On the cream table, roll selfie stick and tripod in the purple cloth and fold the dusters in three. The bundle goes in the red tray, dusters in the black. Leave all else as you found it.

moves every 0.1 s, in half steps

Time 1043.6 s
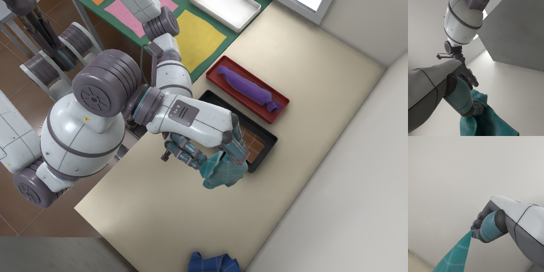C570 R510626291553582480572444459000t519548654i529562655m506561655e392685288 L495673295568469433543590501050t521477653i530407654m506407654e454721445

hold
hold
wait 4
Lt500499500i500501500m500501500
L502502499t501496500i500502500
L502504499t500499500i500501500
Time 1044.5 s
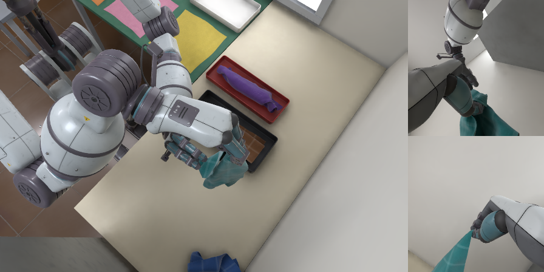C570 R510626291553582480572444459000t519548654i529562655m506561655e392685288 L495673295568469433543590501049t521476653i530407654m506407654e454721445

L502504499t500496500i500503500m500504500
L502504499t500499500i500501500m500501500
L502504499t500494499i500504499m500502499
L502504499t500499500i500502500m500502500
L502504499t500497500i500503500m500504500
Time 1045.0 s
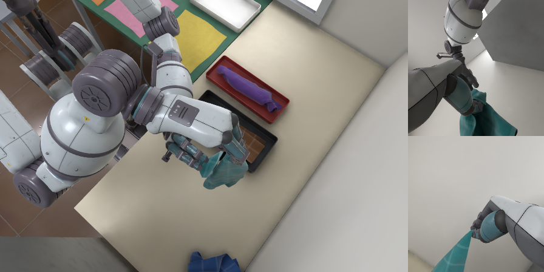C570 R510626291553582480572444459000t519548654i529562655m506561655e392685288 L495674295568469433543590501040t522471653i530412654m506411654e455721445

L502504499t500498501i500503501m500504501
L502504499t500497500m500504500
L502504499t500497500i500504500m500505500
L502504499t500496500i500505500m500505500
L502506499i500505500m500505500
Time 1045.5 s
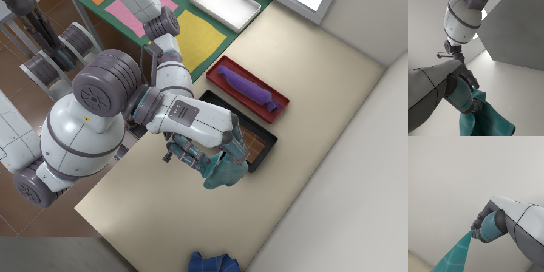C570 R510626291553582480572444459000t519548654i529562655m506561655e392685288 L496675294568469433543590501030t522467653i530417655m506418654e455720445

L502506499t500496500i500505500m500505500
L502504499t500496500i500505500m500505500
L502504499t500496500i500505500m500505500
L502504499t499496500i500505500
L502504499t499496500i500505500m500504500
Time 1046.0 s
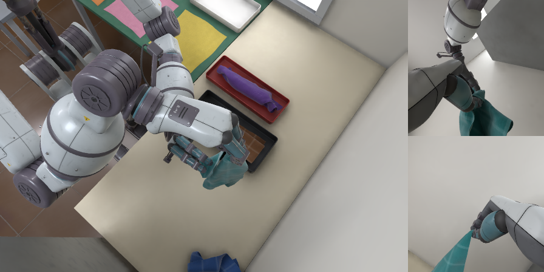C570 R510626291553582480572444459000t519548654i529562655m506561655e392685288 L497676294568469433543590501016t522462653i530425655m506425654e455720444

L502504499t500496500i500504500m500503500
L502504499t500496500i500504500m500504500
L502504499t500496500i500506500m500505500
L502504499t500496500i500506500m500505500
L502504499t500495500i500506500m500505500
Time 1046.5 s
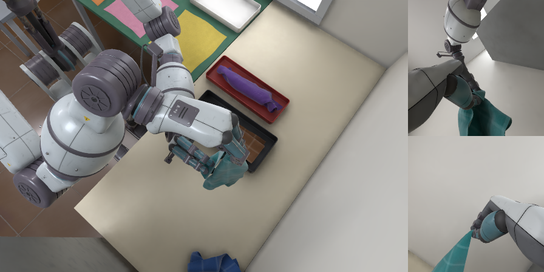C570 R510626291553582480572444459000t519548654i529562655m506561655e392685288 L497677294568469433543590501003t521456653i530432655m506432655e456720444

Lt500495500i500506499m500505500
Lt500495500i500506499m500505500
Lt500494500m500505500
Lt500493500
Lt501490497i499508497m500504498
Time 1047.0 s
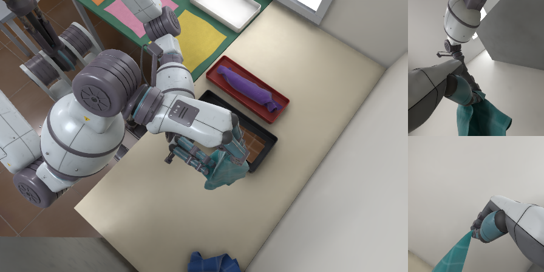C570 R510626291553582480572444459000t519548654i529562655m506561655e392685288 L497677294568469433543590501000t521453655i530435656m506438655e456720444

Lt502482494i499513495m500506497
Lt503476491i499518493m501508496
hold
hold
Li497515494
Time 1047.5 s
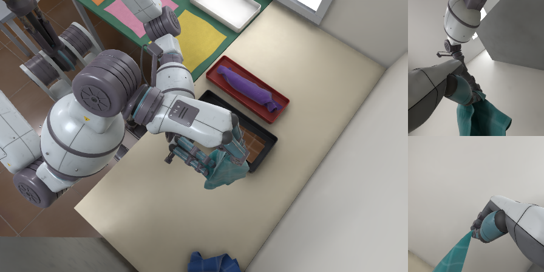C570 R510626291553582480572444459000t519548654i529562655m506561655e392685288 L497677294568469433543590501000t521451654i533438655m506439655e456720444

hold
Li496514494
hold
hold
hold
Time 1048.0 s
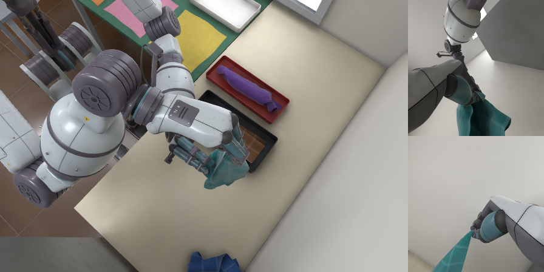C570 R510626291553582480572444459000t519548654i529562655m506561655e392685288 L497677294568469433543590501000t519452654i530438655m506439655e456720444

hold
hold
hold
hold
hold
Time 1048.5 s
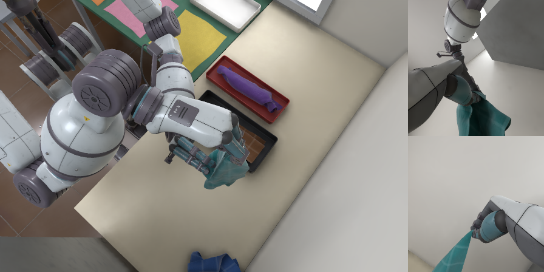C570 R510626291553582480572444459000t519548654i529562655m506561655e392685288 L497677294568469433543590501000t518452654i529439654m506439655e456720444

hold
hold
hold
hold
hold
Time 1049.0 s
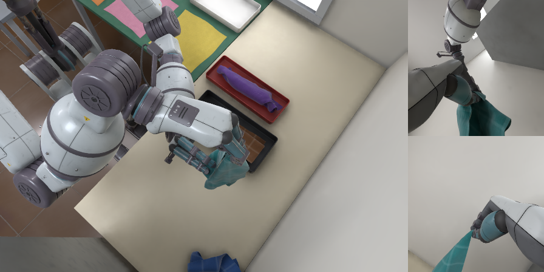C570 R510626291553582480572444459000t519548654i529562655m506561655e392685288 L497677294568469433543590501000t518452654i529439654m506439655e456720444

hold
hold
hold
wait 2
Lt506476492
hold
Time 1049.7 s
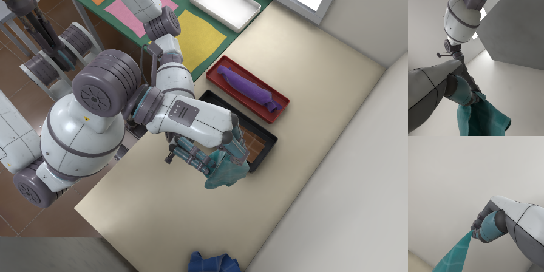C570 R510626291553582480572444459000t519548654i529562655m506561655e392685288 L497677294568469433543590501000t518452654i529439654m506439655e456720444

hold
hold
hold
hold
hold
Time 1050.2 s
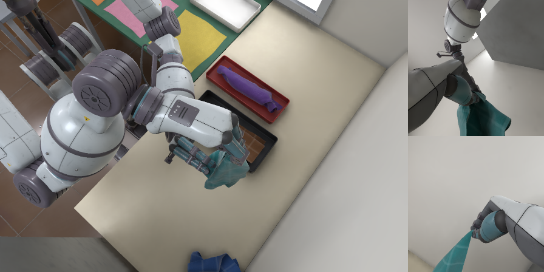C570 R510626291553582480572444459000t519548654i529562655m506561655e392685288 L497677294568469433543590501000t518452654i529439654m506439655e456720444

hold
hold
hold
hold
hold
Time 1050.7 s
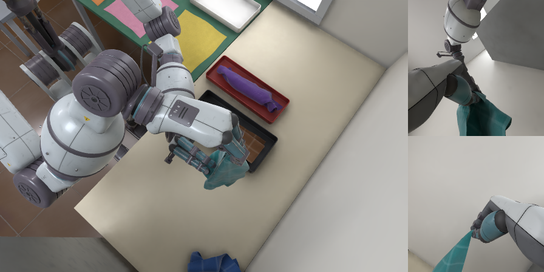C570 R510626291553582480572444459000t519548654i529562655m506561655e392685288 L497677294568469433543590501000t518452654i529440654m506439655e456720444

hold
hold
hold
hold
hold
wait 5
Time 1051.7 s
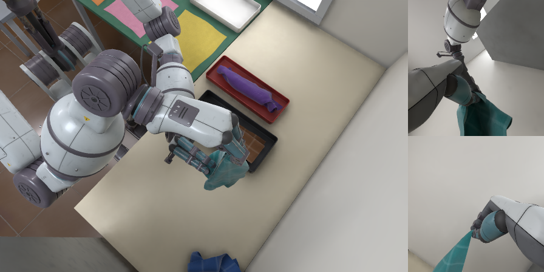C570 R510626291553582480572444459000t519548654i529562655m506561655e392685288 L497677294568469433543590501000t517452654i529440654m506439655e456720444

hold
hold
hold
L502502499
hold
hold
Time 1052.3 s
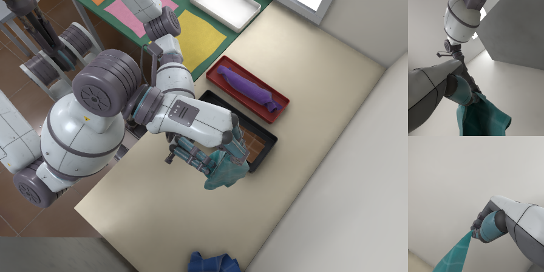C570 R510626291553582480572444459000t519548654i529562655m506561655e392685288 L497678294568469433543590501000t517452654i529441654m506438655e456720444

hold
hold
hold
hold
hold
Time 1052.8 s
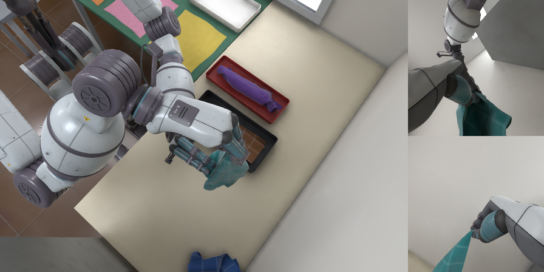C570 R510626291553582480572444459000t519548654i529562655m506561655e392685288 L497678294568469433543590501000t517452654i529441654m506438655e456720444

hold
hold
hold
hold
hold
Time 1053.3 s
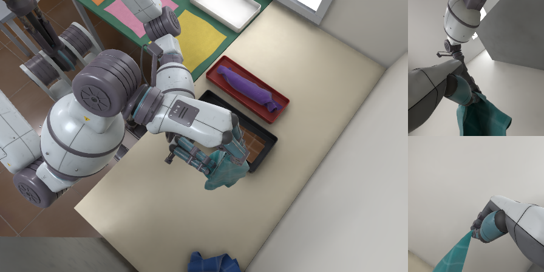C570 R510626291553582480572444459000t519548654i529562655m506561655e392685288 L497678294568469433543590501000t517452654i529441654m506438655e456720444

hold
hold
L501500502
R502504499498498501500 L501498508499502504500
R504508499499496503500 L502498518500504511500
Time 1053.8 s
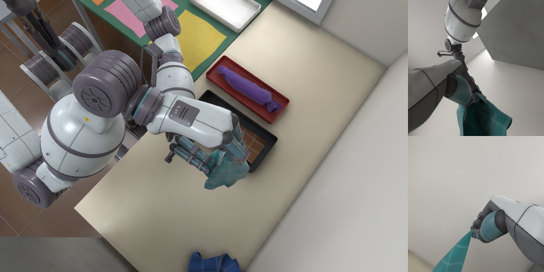C570 R510626291553582480572444460000t519548654i529562655m506561655e392685288 L497678295568470433541591501000t517452654i529440654m506438655e456720445

R508512497497496503500 L502498531497508516500
R509514497497494503500 L504496541497508520500e482508540
R509518497495494504500 L505496545497510522500e477510544
R509518497495492504500 L507496544497510522500e477508544
R509518497494492502500 L505496545495510523500e482504545
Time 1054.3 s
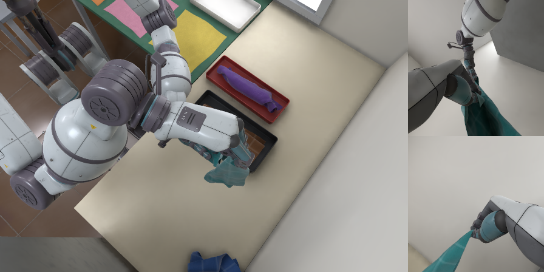C570 R512630290551583480576445466000t519549653i529562655m506561655e390685287 L499677305566481428524597496000t517452654i529440654m506438655e452722455

R511516496494492502500 L507496544495508523500
R511520496495494504500 L507498544496510525500
R511518496495494504500 L507498544495510523500
R511516496495494504500 L505496545495510523500
R509516497497492503500 L507496544497508522500
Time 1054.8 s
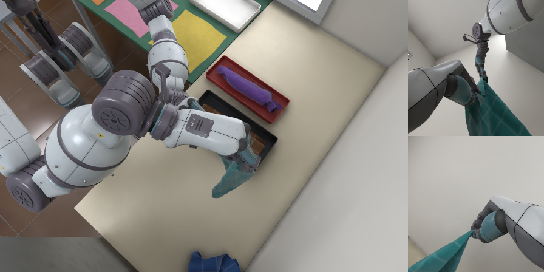C570 R515635289550584479580446473000t519549653i529562655m506561655e388685286 L500677316563492422503600492000t517452654i529440654m506438655e448722466

R509518497497492503500 L507496544497508522500
R509518497495492504500 L507496544497508522500e474502541
R510522499495492504500 L504500541498508524500
R511524502494490502500 L503500539498504524500
R511528507496488501500 L501498534498500524500
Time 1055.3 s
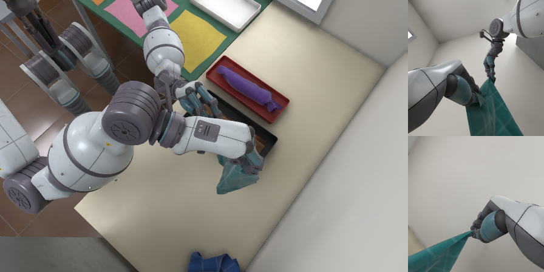C570 R518640289549584479583447482000t519549653i529562655m506561655e386685285 L501677326558503419482598490000t517452654i529440654m506438655e441722476

R510532509496486501500 L500498530500496523500
R508536510497486503500 L499500528500496525500
R510536511497486503500 L499500528500496525500
R511534513497486503500 L499500528500496525500
R511536513496484501500 L500500530502494523500
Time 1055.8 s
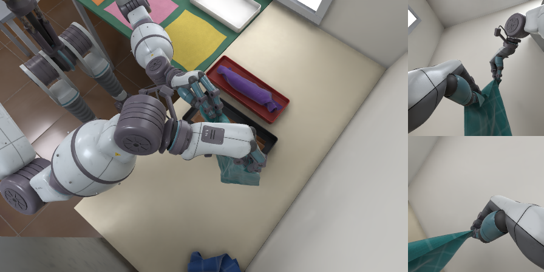C570 R521649292549585482586449493000t518549653i529562655m506561655e383687284 L501677333558516420462592490000t517452654i529440654m506438655e424727477

R511536513496484501500 L500500530502494525500
R510536511497486503500 L499500528500494525500
R510534511497486503500 L501500527500496525500
R510536511499486503500 L501502527500496525500
R511538513499484503500 L502500529502496525500
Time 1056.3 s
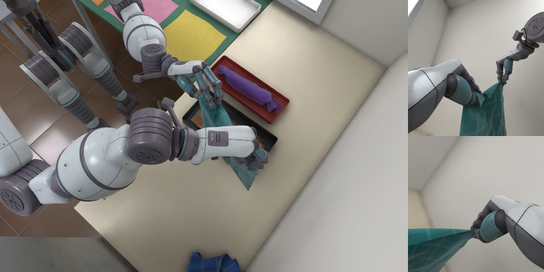C570 R523658295550586486587451506000t518549653i529562655m506561655e380688284 L501678340556529423443581489000t518452654i529440654m506438655e417727479

R511534513496484501500 L499500528502496525500
R510532511496486501500 L499500528502496525500
R510534511497486503500 L499502528500494525500
R514532516497486503500 L501500527500492523500
R518526521496486501500 L500500525501490521500
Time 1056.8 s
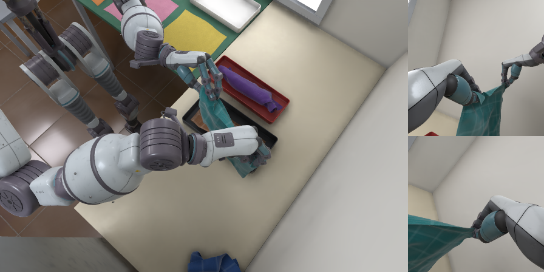C570 R526667299549586489586453518000t518549653i529562655m506561655e379688283 L501678347553541425428568486000t518452654i529440654m506438655e419726482

R523522528494486502500 L500500525500488519500
R527518533494486502500 L500502525498484520500
R530514536494488500500 L502500525497482520500
R529516539496488501500 L502502525498482518500e472510463
R528516537496486501500 L502500525498482518500e474510463
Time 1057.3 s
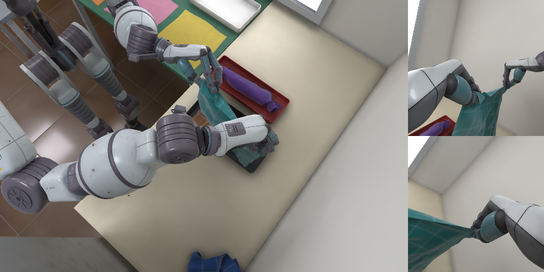C570 R533671308549587491584455530000t518548653i529561655m506561655e384687285 L502679354555548431420555475000t518452654i529440654m506438655e413728477

R530514536494486500500 L502500525498482518500e478510461
R530514538494486500500 L502500523498482520500e496508465
R530516536494488502500 L502502523498482518500e515502476
R530514536494488502500 L504498524498482518500e516504473
R530514536494488500500 L502500525498482518500e516502473
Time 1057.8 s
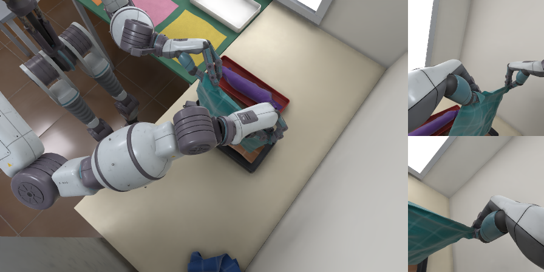C570 R540675318549587492581458542000t518548653i529561654m506561655e391685287 L503680360557555438418542461000t518452654i529440654m506438656e413730470

R523514530496490499500 L500502519499484515500e520502478
R517508519498492501500 L500498513500488511500e524500485
R510504509498496501500 L498500507e516498492
L499500504501498504500
L499500503
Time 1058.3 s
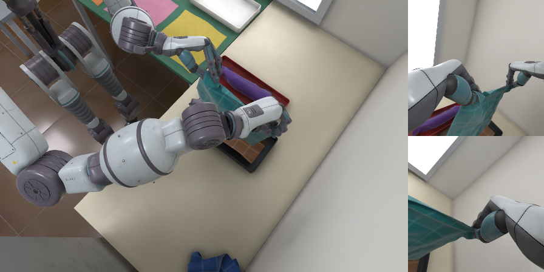C570 R543677322549587493579459546000t518548653i529561654m506561655e394684289 L503680362557558442418536455000t518452654i529440654m506438656e416730467

hold
hold
L498498501
hold
hold
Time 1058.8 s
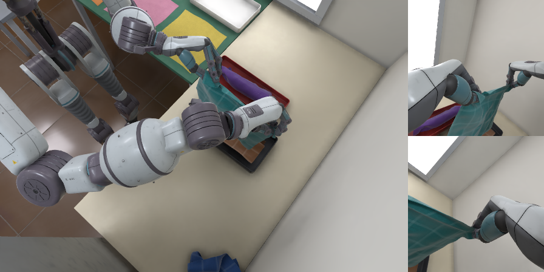C570 R543677322549587493579459546000t518548653i529561654m506561655e394684289 L503680362557558442418536455000t518452654i529440654m506438656e416730466

hold
hold
hold
hold
hold
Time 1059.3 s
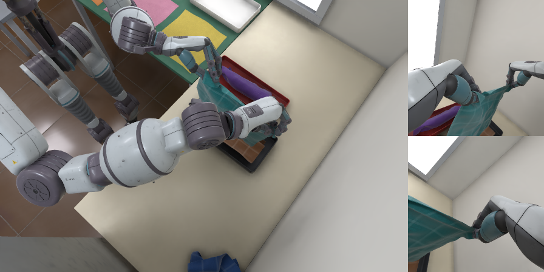C570 R543677322549587493579459546000t518548653i529561654m506561655e394684289 L503680362557558442418536455000t518452654i529440654m506438656e416730466

hold
hold
hold
hold
hold
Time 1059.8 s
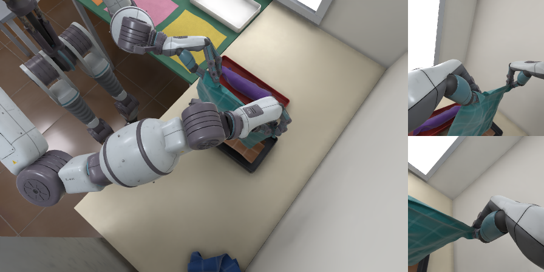C570 R543677322549587493579459546000t518548653i529561654m506561655e394684289 L503680362557558442418536455000t518452654i529440654m506438656e416730466

hold
hold
hold
hold
hold
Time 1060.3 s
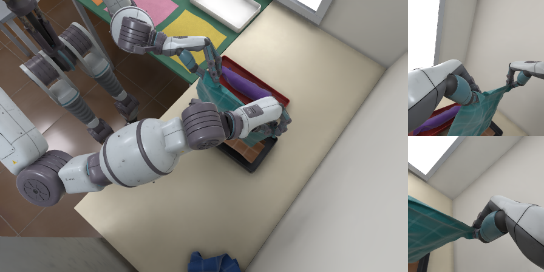C570 R543677322549587493579459546000t518548653i529561654m506561655e394684289 L503680362557558442418536455000t518452654i529440654m506438656e416730466

R505500502 L499500504
R507500508500498500500 L503502508
R512500515 L505506513
R516500520500498500500 L506508517500498500500
R517500524498496501500 L507510519
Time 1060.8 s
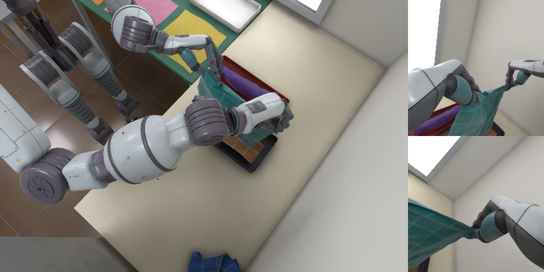C570 R545677326549587494578459547000t518548653i529561654m506561655e396683290 L504681364557558443418536454000t518452654i529440654m506438656e416730469

R517500524 L506512517503498501500
R516498522500496500500 L506512517503498501500
R516500522 L506510517
R516500522498498501500 L508510516502498499500
R515500524498496501500 L508510516502498499500e501496521
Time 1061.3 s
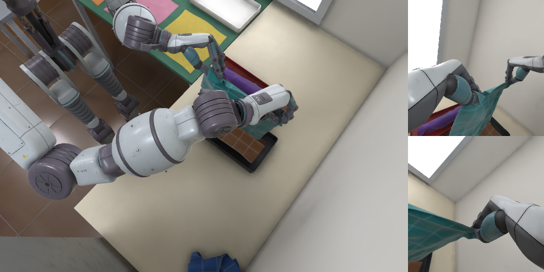C570 R549678332548587495577460550000t518548653i529561654m506561655e401682293 L506684368558559444419536454000t518452654i529440654m506438656e414729473

R515498524 L506512517e499494522
R516500522500496500500 L507512519500498500500e497494522
R514504523 L506512517
R513508519498498501500 L506514517502498499500
R510512516498498501500 L503520516503496501500
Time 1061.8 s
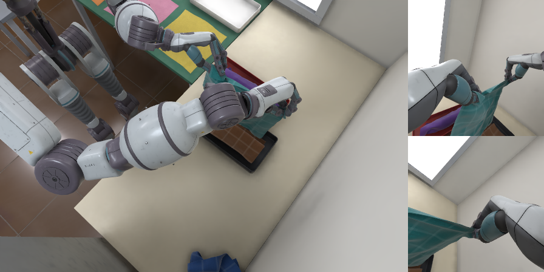C570 R552679338548588496576461552000t518548653i529561654m506561655e405682296 L508688372559559446420536452000t518452654i529440654m506438656e414728478

R507514514498496501500 L503522514
R505518513 L503524514500496500500
R506518511500496500500 L503524514
R505514509 L502520512500498500500
R505510507498498501500 L501514510
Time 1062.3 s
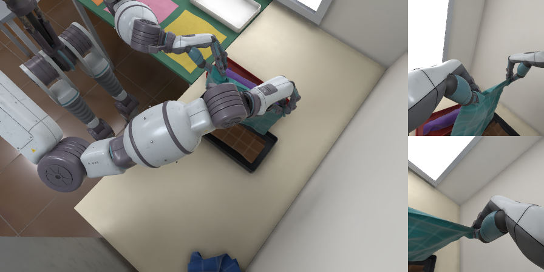C570 R553683341547588497575462555000t518548653i529561654m506561655e406683298 L509693375561559447421536450000t518452654i529440654m506438656e410727481

hold
hold
hold
hold
hold
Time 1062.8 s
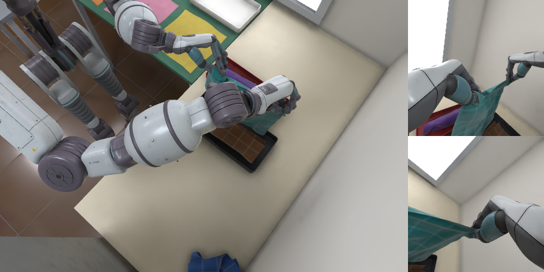C570 R553684341547588496575462555000t518548653i529561654m506561655e406682298 L509693376561559447421536450000t518452654i529440654m506438656e409727482

hold
hold
hold
hold
hold
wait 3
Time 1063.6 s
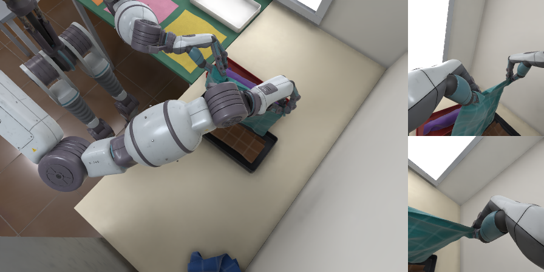C570 R553684341547588496575462555000t518548653i529561654m506561655e406682298 L509693376561559447421536450000t518452654i529440654m506438656e409727482

R503500497 L500504500e505498502
R502504495 L501508497e503498503
R506508492 L502512495500500500500e501500502
R506508492 L504514492
R507512489 L506516492
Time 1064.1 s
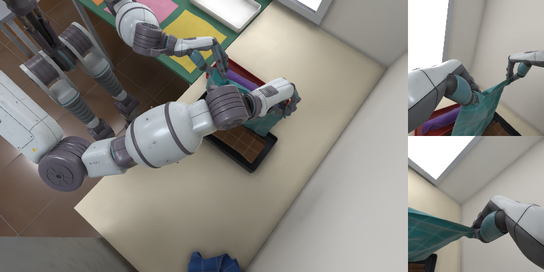C570 R554686340547588496575463555000t518548653i529561654m506561655e406683298 L510696375561559447421536450000t518452654i529440654m506438656e410727482

R507510489 L506514492499500498500
R504510488 L501514491
R499514490 L496518489
R493516487 L492518488
R490516484 L487518488500500500500
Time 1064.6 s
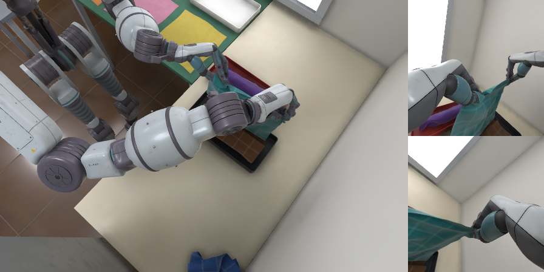C570 R553689338547588496575462555000t518548653i529561654m506561655e405684298 L510700372561558447422536449000t518452654i529440654m506438656e408727481

R490516482500498500500 L486518486
R488516483 L486518486e487502492
R490516482 L486520486500498500500e487502492
R488516485 L486520486
R488514485 L486518486
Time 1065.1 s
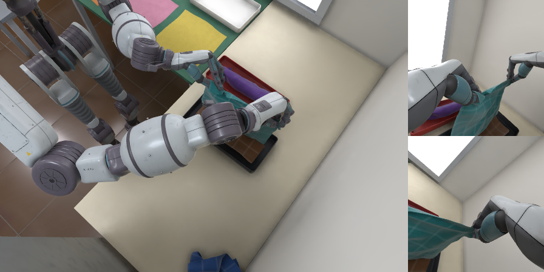C570 R551693334547588497574463556000t518548653i529561654m506561655e401685296 L507704369562558447423536448000t518452654i529440654m506438656e404728478

R488518485 L485520486500500500500
R490518482 L485520486e495500498
R490516482500498500500 L486518486500498500500e510500503
R488516483 L486518486e519498506
R488516485 L486520486e517498505
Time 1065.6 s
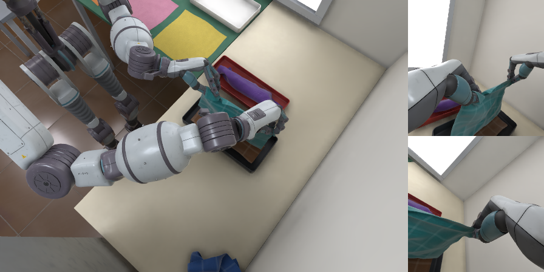C570 R547698330547588497574463556000t518548653i529561654m506561655e396687294 L504709365563558448423536447000t518452654i529440654m506438656e405728478

R488516485 L486520486500500500500e506500500
R488516485 L486520486e495502493
R488516483 L486518484500498500500e488504489
R488516483500498500500 L486518484
R490516484 L486518486
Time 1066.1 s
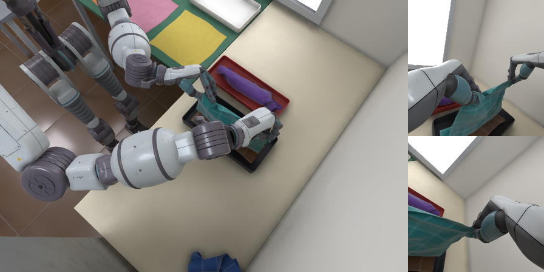C570 R544702327547588498573462557000t518548653i529561654m506561655e392689293 L501713361564557449424536446000t518452654i529440654m506438656e404729476

R490518484 L486520486
R488518485 L486520486500500500500e501502496
R488516483 L484518484e512500498
R488518483 L486520486500498500500e520500502
R490516484499498498500 L486518486e519500500
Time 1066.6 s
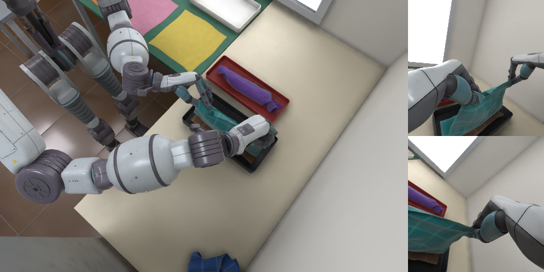C570 R541707323547588498573463557000t518548653i529561654m506561655e389690291 L498718358565557449425536445000t518452654i529440654m506438656e405729475

R491514486 L490516489e512500498
R492512490 L491512493
L494506496
hold
R502500499 L498502501
